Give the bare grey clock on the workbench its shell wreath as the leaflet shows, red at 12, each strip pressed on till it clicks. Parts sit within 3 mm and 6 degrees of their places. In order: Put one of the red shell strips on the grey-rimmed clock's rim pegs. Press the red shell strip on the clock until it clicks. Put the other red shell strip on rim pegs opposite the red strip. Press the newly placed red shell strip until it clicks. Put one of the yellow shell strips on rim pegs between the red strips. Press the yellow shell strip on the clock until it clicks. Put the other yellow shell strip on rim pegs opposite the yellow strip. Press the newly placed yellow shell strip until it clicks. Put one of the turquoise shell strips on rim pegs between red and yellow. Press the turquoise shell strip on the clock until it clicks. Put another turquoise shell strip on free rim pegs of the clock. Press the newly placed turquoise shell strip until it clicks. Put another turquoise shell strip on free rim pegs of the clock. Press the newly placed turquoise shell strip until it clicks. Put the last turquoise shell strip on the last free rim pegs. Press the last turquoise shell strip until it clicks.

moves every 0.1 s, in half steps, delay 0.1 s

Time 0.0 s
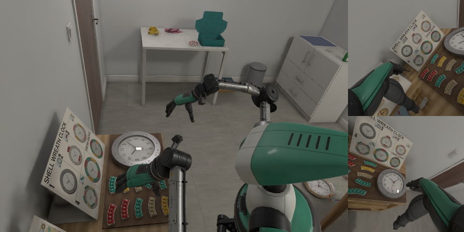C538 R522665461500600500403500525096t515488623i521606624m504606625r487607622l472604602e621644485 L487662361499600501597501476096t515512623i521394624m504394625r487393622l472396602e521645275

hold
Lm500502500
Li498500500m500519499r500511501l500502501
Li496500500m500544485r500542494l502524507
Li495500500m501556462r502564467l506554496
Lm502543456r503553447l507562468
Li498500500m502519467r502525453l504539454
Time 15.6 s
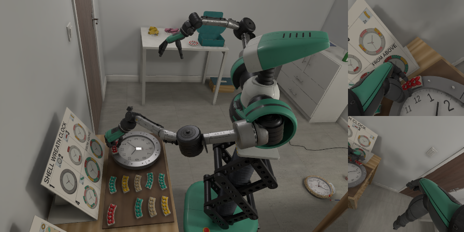C538 R508633553500600500400500509096t515488623i521606624m504606625r487607622l472604602e608599588 L442722463500600500599500515011t515472624i515435625m507456567r490459559l478459554e529655411

hold
L500500500
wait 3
Lt500496499i501504499
L500498500t500499500i500501500
L500496500t500501500i500499500
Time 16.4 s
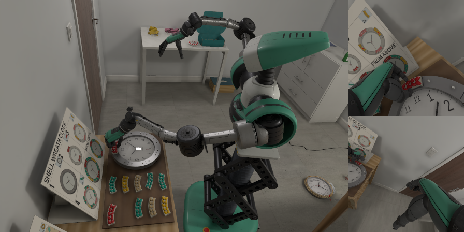C538 R508633553500600500400500509096t515488623i521606624m504606625r487607622l472604602e608599588 L442722463500600500599500515011t515472624i515435625m507456567r490459559l478459554e529655411

Lt500502500i500498500
L500494500t500502500i500498500
L500492500i500498500
L500490500t500499500i499500500m500500502r500500502l500501502
L502490498t500499500i500501500m500499504r500499503l500501504
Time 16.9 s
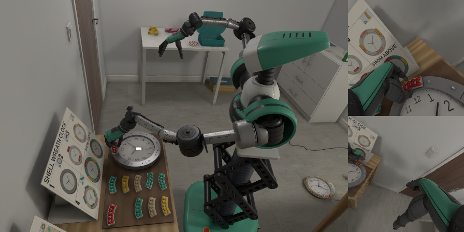C538 R508633553500600500400500509096t515488623i521606624m504606625r487607622l472604602e608599588 L442721463500600500599500515015t515474624i515432625m507456567r490459560l478459554e529654410

L502490498t500495500i500504500m500500507r500501506l501502506
L500490498t500490500i501510500l501501504
L500490502t500497499i500503499
Lt501500500i500501500
Lt500497500i500503500
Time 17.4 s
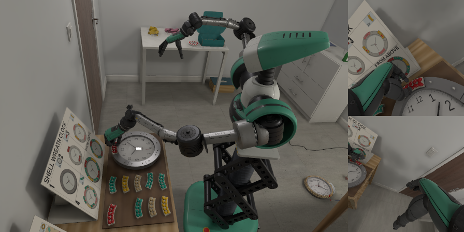C538 R508633553500600500400500509096t515488623i521606624m504606625r487607622l472604602e608599588 L442719463500600500599500515005t515467624i515439625m507456574r490460566l479461559e529654410

Lt500498501i500503501
L500502500t500496500i501505500
L500504500
L500506500t500493498i501507498m500500498r500500498l500500498
L500508500t500499500i500501500m500501500r500500501l501500500
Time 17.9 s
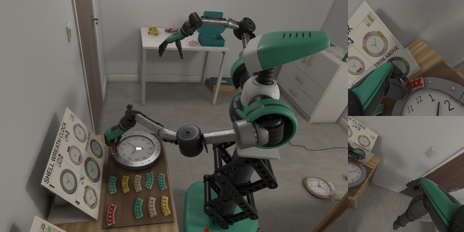C538 R508633553500600500400500509096t515488623i521606624m504606625r487607622l472604602e608599588 L442719463500600500599500515001t515465624i516443625m507456574r490460566l479461559e529654410

L502510500t500497499i500504499r500500499l500500499
L502510498t500497499i500503499m500500498r500499498l500499498
L502514498t500501501i500498501m500500501r500500501l500500501
L502518498i500496501
L502522500r500500502l500500502
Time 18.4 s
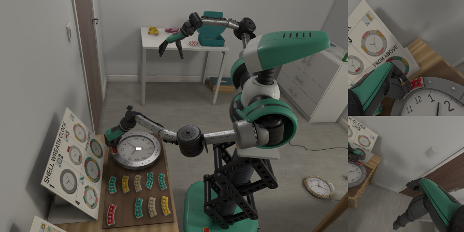C538 R508633553500600500400500509096t515488623i521606624m504606625r487607622l472604602e608599588 L442720463500600500599500515000t515461623i517447624m507457573r490460565l478461558e529655410

L502526500i499494502
L502530498t500504501i499494502
L502536498t499505501l501500500
L502538498t500506502i499493502
L496504500500500498500i498492502
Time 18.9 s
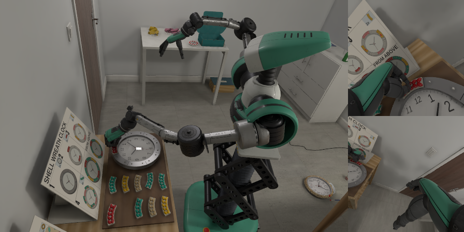C538 R509633553500600500400500509096t515488623i521606624m504606625r487607622l472604602e608599588 L442720463499600501599501515000t515460623i517447624m507457574r490459566l479461560e529655411

Lt499506502i498491502
Lt499506501
Lt500500499i500501500
Li501504499
Lt501497500
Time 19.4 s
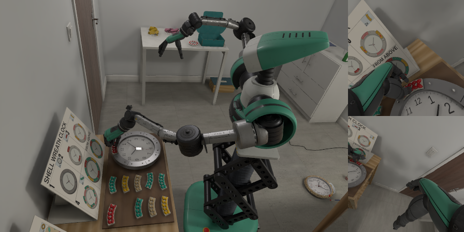C538 R508633553500600500400500509096t515488623i521606624m504606625r487607622l472604602e608599588 L441720463500600501599500515003t514466625i515439626m507457575r490459566l479461560e529655411

L500498498t501505500i500497499
L498486498t501512500i499490500
L499478490t501515499i499487500
L503478475t500509500
L510486450t500503500
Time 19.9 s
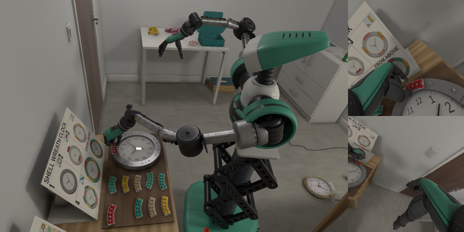C538 R507633553500600500400500509096t515488623i521606624m504606625r487607622l472604602e608599588 L441717461500600500599500515019t516478624i515431625m507457575r490459566l479461560e529654407

L513492426500502500500
L516498401e518494405
L518500385500502500500e525490396
L519500377500502500500e533490397
L519500377e540492404
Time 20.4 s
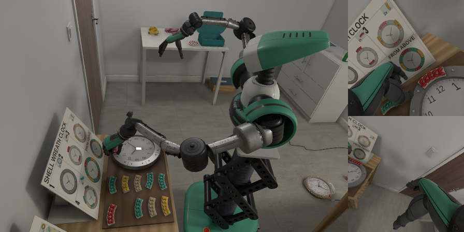C538 R508633553500600500400500509096t515488623i521606624m504606625r487607622l472604602e608599588 L445716439499600500599501514020t516478624i515429625m507457575r490459566l479461560e535652384

L519498377502504498500e545488412
L521500374e548486417
L521500374500502500500
L521502374500502500500
L519506377500504500500
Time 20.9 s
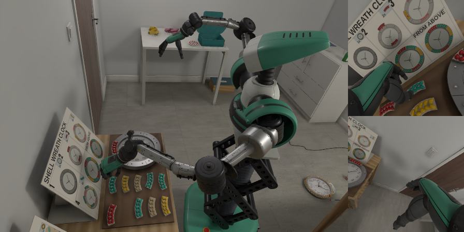C538 R508633553500600500400500509096t515488623i521606624m504606625r487607622l472604602e608599588 L450717407499600500599501512020t516478624i515429625m507457575r490459566l479461560e547649363

L519518377
L518528387500502498500
L514530405
L510526434500502500500e516496486
L505518463
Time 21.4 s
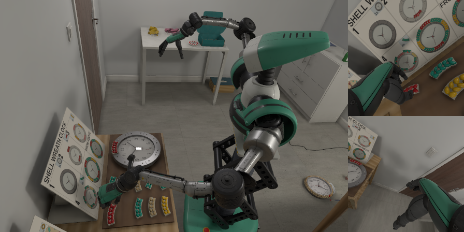C538 R508633553500600500400500509096t515488623i521606624m504606625r487607622l472604602e608599588 L454722379500600501600500510020t516478624i515429625m507457575r490459566l479461560e557649354

L502512484
hold
hold
L500500500
hold
R500500500
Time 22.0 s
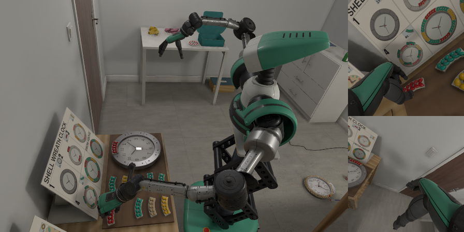C538 R508633553500600500400500509096t515488623i521606624m504606625r487607622l472604602e608599588 L455724375499600500600501509020t516478624i515429625m507457575r490459566l479461560e557649354

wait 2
L502502502
L502506502
L502508500
L502510500
L502510502
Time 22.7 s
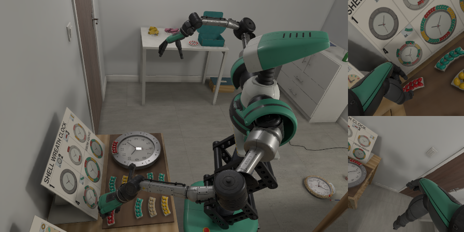C538 R508633553500600500400500509096t515488623i521606624m504606625r487607622l472604602e608599588 L455726376499600500600501509020t516478624i515429625m507457575r490459566l479461560e557649354

L500510502
L500510500
L500510500
L500508500
L500508500
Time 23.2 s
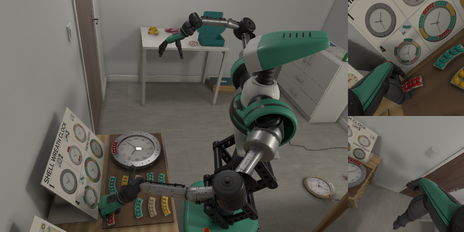C538 R508633553500600500400500509096t515488623i521606624m504606625r487607622l472604602e608599588 L455729376499600500600501509020t516478624i515429625m507457575r490459566l479461560e556650355

L500508500t500494500i500506500
L500506500i500511500
Lt500494500i500505500
Lt499498500i500503500
Lt500495499i501504499m500500499l500500499
Lt500494498i501507498m500500497r500500497l500500497
Lt500492498i501508498
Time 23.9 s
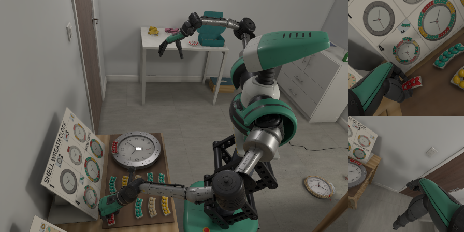C538 R508633553500600500400500509096t515488623i521606624m504606625r487607622l472604602e608599588 L455730376499600500600501509012t515473625i515435626m507457574r490459565l479461559e556651355

Lm500500497r500500497
Lm500500497r500500497l501500498
L502492500m500500497l501499498
L502482500
L503466506500506500500t501493499m500500497r500499498l500499498
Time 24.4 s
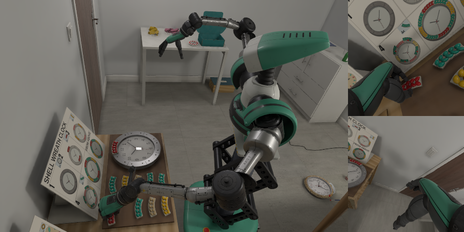C538 R508633553500600500400500509096t515488623i521606624m504606625r487607622l472604602e608599588 L455728376499600500600501509012t515473624i515435626m507456569r490460561l479460555e557650355

L506452515500516500500
L512442531500528500500
L520444548502542500500
L528456561502556500500
L533478570502568500500
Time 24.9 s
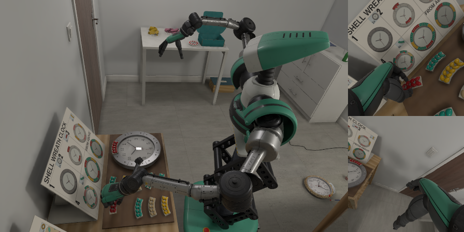C538 R508633553500600500400500509096t515488623i521606624m504606625r487607622l472604602e608599588 L459716385499600500598501480012t515473625i515436626m507456567r490459560l479459554e560646351

L536494576502572500500
L536500580502574498500e491502507
L536500580502574498500
L536498580502574500500
L536500580502576500500
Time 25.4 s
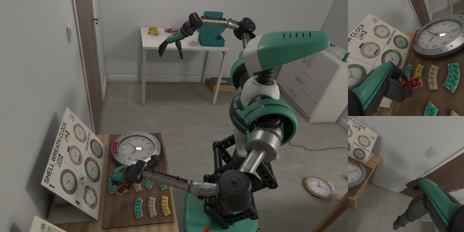C538 R508633553500600500400500509096t515488623i521606624m504606625r487607622l472604602e608599588 L468715405500600500567500425011t515473625i515436626m507456567r490459560l479459554e558647353

L536500580502576500500
L536500580502574498500
L536502580502572498500
L536500578502572500500e456512548
L536500578502574500500e454508554
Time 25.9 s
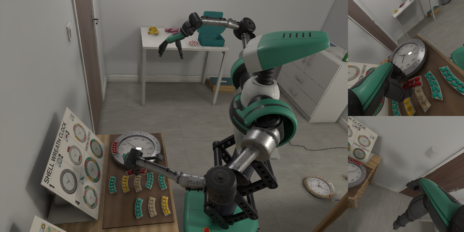C538 R508633553500600500400500509096t515488623i521606624m504606625r487607622l472604602e608599588 L478715425500600501507501400011t515473625i515436626m507456567r490459560l479459554e549652363

L536498578500574500500e451508561
L536500578500572500500e452510566
L536498578500572498500
L534498578500572498500
L536500578500572500500
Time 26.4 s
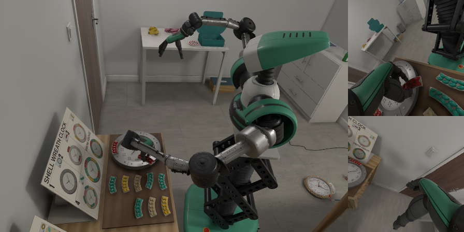C538 R508633553500600500400500509096t515488623i521606624m504606625r487607622l472604602e608599588 L487715445501600500445501417011t515473625i515436626m507456567r490459560l479459554e537654380

L536500578500572500500
L536498578500574500500
L536498578500574500500e472492600
L533502570500566500500e482490595
L527508557500554500500e490498582
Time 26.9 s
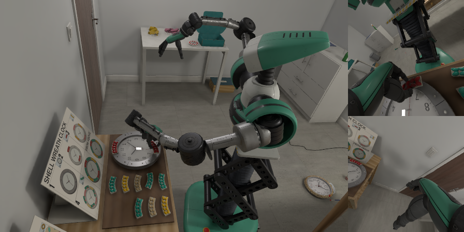C538 R508633553500600500400500509096t515488623i521606624m504606625r487607622l472604602e608599588 L496716465500600500406500467011t515473625i515436626m507456567r490459560l479459554e529654404

L519512540500538500500e496500563
L511516523500522500500
L505510509500510500500
L502508504
hold
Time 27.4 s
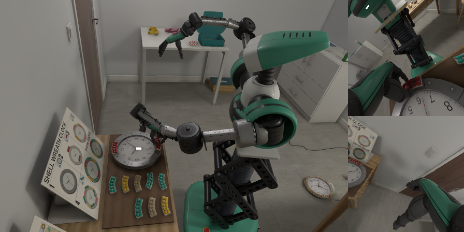C538 R508633553500600500400500509096t515488623i521606624m504606625r487607622l472604602e608599588 L499719471501600499401500486011t515473625i515436626m507456567r490459560l479459554e529654414

hold
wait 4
L500502500
L498506502
L499506504
L500504502
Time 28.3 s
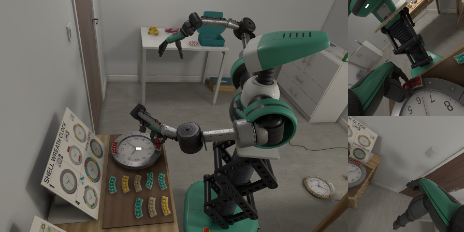C538 R508633553500600500400500509096t515488623i521606624m504606625r487607622l472604602e608599588 L498720472501600500401501485011t515473625i515436626m507456567r490459560l479459554e529655415

L500504500
L500508500
L500508500
L500508500
L500506500
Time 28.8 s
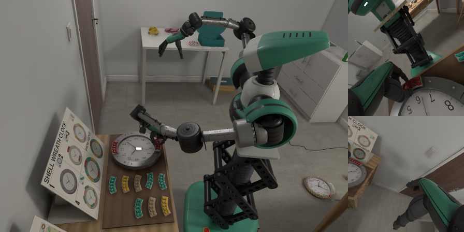C538 R508633553500600500400500509096t515488623i521606624m504606625r487607622l472604602e608599588 L498721472501600500401501485011t515473625i515436626m507456567r490459560l479459554e530655416

L500506500
L500504500
L500504500
hold
hold
